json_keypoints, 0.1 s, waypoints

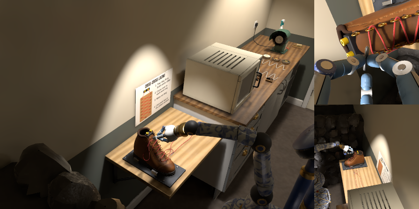R 651 48 1047, 76 -12 -64, -33 78 -53, 16, tips 0 -11 145, 8 4 147, -25 14 146. Base. Camera 121 1125 2038, 38 -75 -54, -87 -48 5
{"arm": {"points": [560.3, 62.2, 1123.8, 657.3, 34.2, 1056.3, 645.2, 62.4, 1037.0], "thumb": [0.0, -10.6, 145.3], "index": [7.9, 4.2, 146.6], "middle": [-24.9, 14.4, 146.2]}, "base": [0.0, 0.0, 0.000]}

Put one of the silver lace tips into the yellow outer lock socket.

{"arm": {"points": [562.6, 69.2, 1131.6, 647.7, 43.2, 1050.4, 645.8, 64.2, 1044.6], "thumb": [0.0, -8.2, 144.1], "index": [4.5, 0.5, 145.0], "middle": [-25.0, 14.4, 146.2]}, "base": [-0.1, 0.3, 0.000]}
